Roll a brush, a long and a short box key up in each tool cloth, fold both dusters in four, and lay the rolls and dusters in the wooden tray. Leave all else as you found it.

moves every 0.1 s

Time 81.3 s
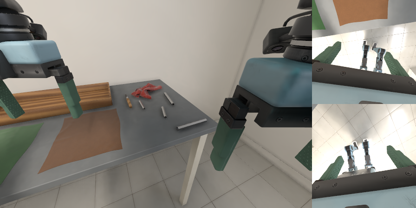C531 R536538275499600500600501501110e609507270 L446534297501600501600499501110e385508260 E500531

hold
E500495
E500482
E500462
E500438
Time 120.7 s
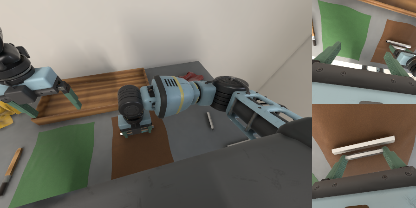C552 R481621305500600500597501524089e558570317 L426572301501600501597499526110e373517245 E486552

R500505501e499498501
R500504500
hold
R500500500
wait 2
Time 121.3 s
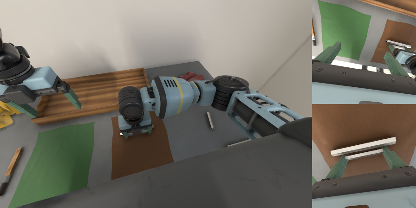C552 R481622305499600500597501524089e558569317 L426572300501600501597499526110e373517245 E486552

R500501500
R500502500501500499500
R500502500
R499502500
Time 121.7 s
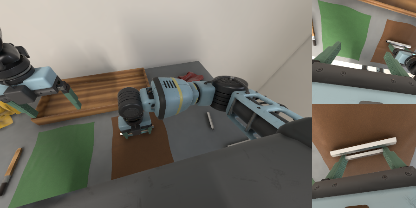C552 R481623305500600501597500524089e558569317 L426572300501600501597499526110e373517245 E486552

R500503500
R500503500
R500502500500499500500
R500502500
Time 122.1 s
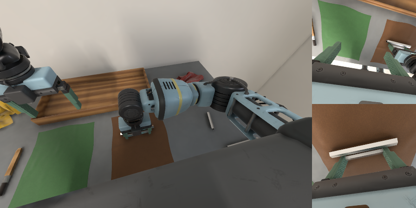C552 R481624305500600500597499525089e557570316 L426572300501600501597499526110e373517245 E486552

R500502500
hold
R500500500
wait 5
R500500500500500500514
hold
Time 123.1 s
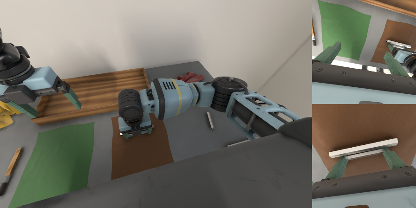C552 R481624305501600501597499525092e557570316 L426572300501600501597499526110e373517245 E486552

hold
hold
hold
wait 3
R500492500
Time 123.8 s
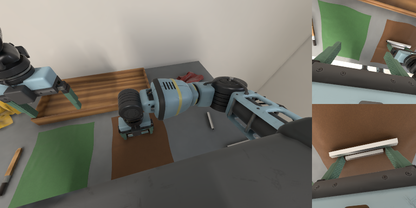C552 R481624305501600500597499525103e557570316 L426572300501600501597499526110e373517245 E486552

R500484500
R500481499
R500483498499501501500
R500489499
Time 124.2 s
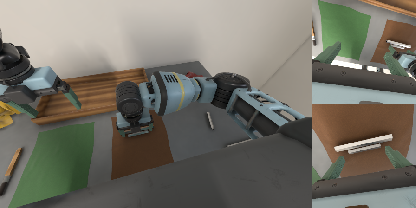C552 R481616304500600500597500524103e557567317 L426572300501600501597499526110e373517245 E486552

R501496500500500500500
hold
hold
R505495506500500500496
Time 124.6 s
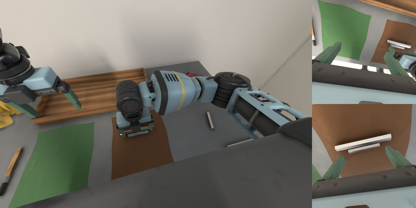C552 R482616305500600500597500524101e558567317 L426572300501600501597499526110e373517245 E486552

R511490512
R518485520500500500496
R523484526
R525489531500500500496
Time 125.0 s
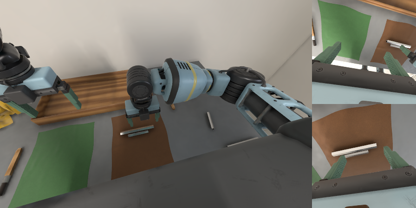C552 R490609314500600500597500524091e565563319 L426572300501600501597499526110e373517245 E486552

R525496533
R525499534500500499496
R525500534e522492499
R525501535500500500496
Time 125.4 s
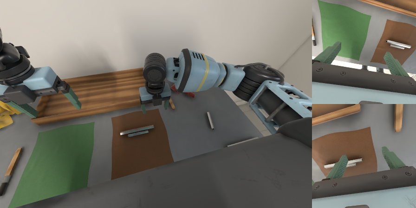C552 R501609329500600500597500524083e576560319 L426572300501600501597499526110e373517245 E486552

R525501535
R525502534500500500496
R526501534
R525501534501500500496
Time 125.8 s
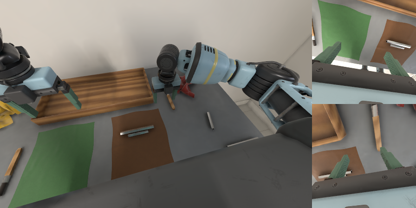C552 R512609345500600499597500525075e584559317 L426572300501600501597499526110e373517245 E486552

R524501533
R520501527500500500496
R514500519
R507500510500500500496
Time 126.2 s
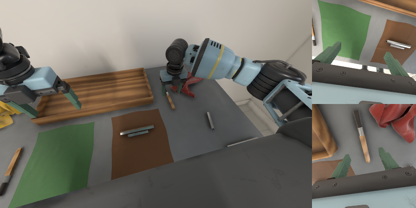C552 R520610355500600499597500525067e587558317 L426572300501600501597499526110e373517245 E486552

hold
R500500500501500500496
hold
R500501499500501499496
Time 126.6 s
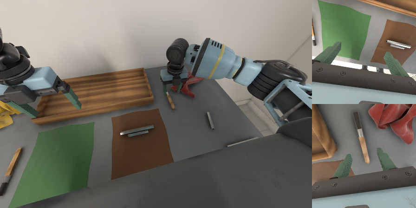C552 R520610355500600500597500525059e587558317 L426572300501600501597499526110e373517245 E486552

hold
R500500500500500500496
hold
R500500500500500500496
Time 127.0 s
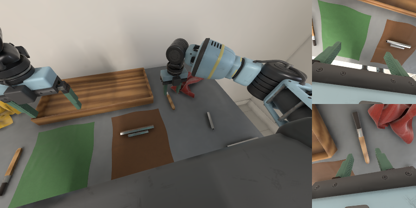C552 R520610355500600500597500524051e587558317 L426572300501600501597499526110e373517245 E486552

R500500500
R500500500500500500496
hold
R500501500
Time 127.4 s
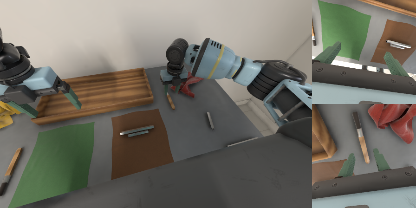C552 R520610355500600500597500524047e587558317 L426572300501600501597499526110e373517245 E486552

R500505501
R499511502e499501500
R498518504
R498521505500499501497
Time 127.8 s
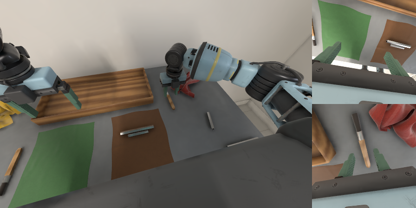C552 R520616356500600500597500524047e586559317 L426572300501600501597499526110e373517245 E486552

R499520503
R499513502
R499507501
hold
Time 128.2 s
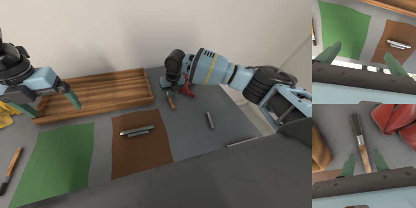C552 R519621357500600500597501525044e585562316 L426572300501600501597499526110e373517245 E486552

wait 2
R500501500
R500503500
R500505500
R500505500
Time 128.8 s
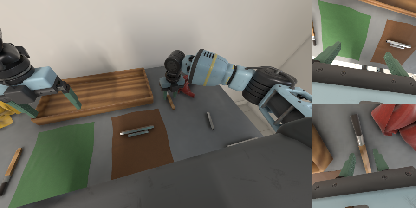C552 R519622357499600500597501525044e585563316 L426572300501600501597499526110e373517245 E486552

R500505500500501499500
R500505500
R500504500
hold
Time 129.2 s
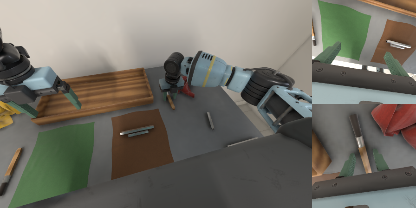C552 R519624357500600500597500524044e584564316 L426572300501600501597499526110e373517245 E486552

hold
hold
R500500500500500500496
hold
R500500500500500500496
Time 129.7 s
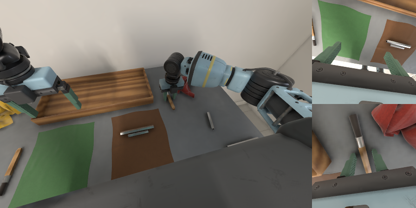C552 R519624357500600500597500524040e584564316 L426572300501600501597499526110e373517245 E486552

hold
R500500500500500500496
hold
R500500500500500500496
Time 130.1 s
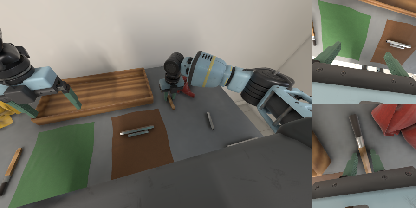C552 R519624357500600500597500524033e584564316 L426572300501600501597499526110e373517245 E486552

hold
R500500500500500500496
hold
R500500500500500500496
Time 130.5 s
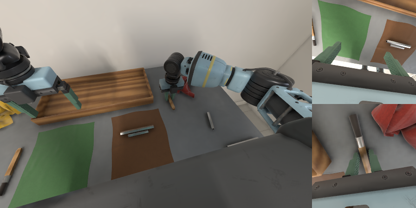C552 R519624357500600500597500524025e584564316 L426572300501600501597499526110e373517245 E486552

hold
R500500500500500500496
hold
R500500500500500500496
hold
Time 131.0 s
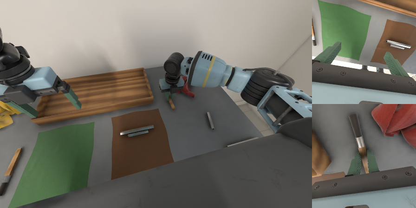C552 R519624357500600500597500524017e584564316 L426572300501600501597499526110e373517245 E486552

hold
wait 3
R500491498500499500500
R500481496500498500500
R499469493501497500500
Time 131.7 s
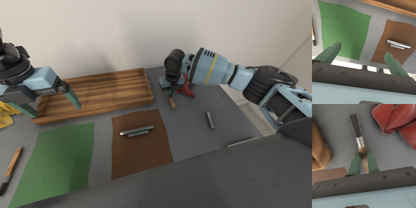C552 R519619356500600500597500526017e585562316 L426572300501600501597499526110e373517245 E486552

R498464490500496500500
R495470487500493500500e504485502
R492481485500489500500e501489502
R491490485499486500500
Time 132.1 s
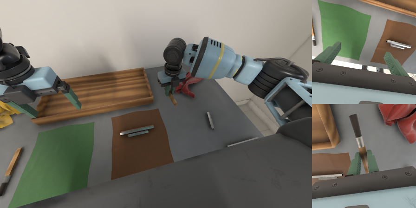C552 R517607350500600501592500539017e587556317 L426572300501600501597499526110e373517245 E486552

R490494486499484500500
R489498485500484500500
R488499484500485500500
R487500483500484500500
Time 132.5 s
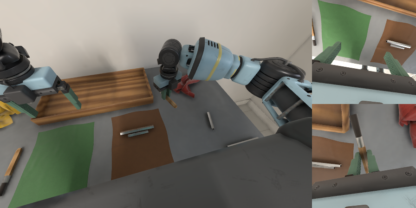C552 R512606343500600500580500560017e585556318 L426572300501600501597499526110e373517245 E486552

R487501483500484500500
R488501483500484500500
R488501483500484500500
R487501483500484500500
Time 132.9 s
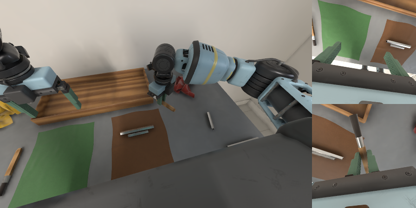C552 R506606336500600500563500578017e582557318 L426572300501600501597499526110e373517245 E486552

R487501484500485500500
R487500484500485500500e492497502
R488500483499484500500
R488500483499484500500
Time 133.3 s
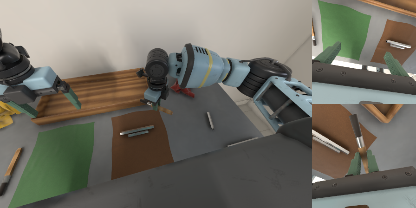C552 R501607329500600500543500590017e578556319 L426572300501600501597499526110e373517245 E486552

R487501483500484500500
R487500484500484501500
R487500484500484501500
R487500483500484500500
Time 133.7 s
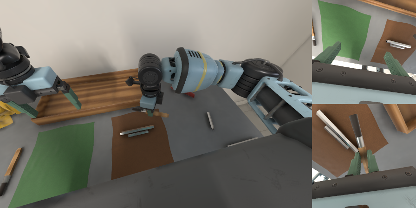C552 R495607321499600500519500598017e573557320 L426572300501600501597499526110e373517245 E486552

R488500484500484500500
R488500484500484500500
R488501484500485500500
R489502486500485500500
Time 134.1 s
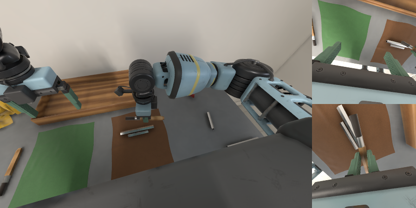C552 R490607314500600500495500600017e567557320 L426572300501600501597499526110e373517245 E486552

R489504487500485500500
R487509486500487500500
R485515486500490500500
R487518491500493500500e487506498
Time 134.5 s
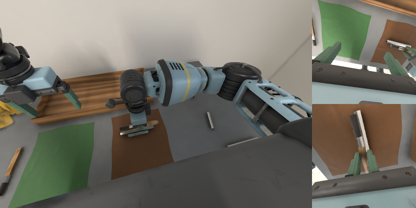C552 R484612308500600499477501597017e561560319 L426572300501600501597499526110e373517245 E486552

R490518495
R495511499500499501500
hold
hold
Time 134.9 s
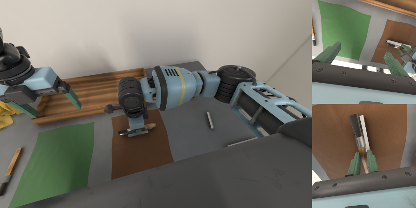C552 R482616308499600499475500597017e559562319 L426572300501600501597499526110e373517245 E486552

hold
hold
R500502500
R500503500
R500504500
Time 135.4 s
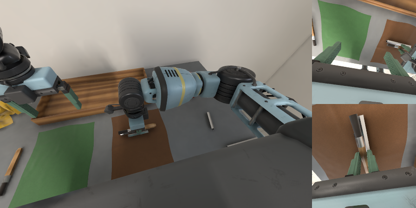C552 R482617308499600499475501597017e559562319 L426572301501600501597499526110e373517245 E486552

R500504500
R500504500501500499500
R500504500
R500504500
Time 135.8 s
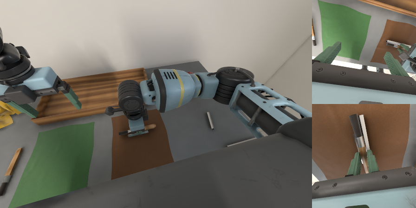C552 R482619308500600500475500597017e558563319 L426572301501600501597499526110e373517245 E486552

R501504500
R501504500
R500504500
R500504500
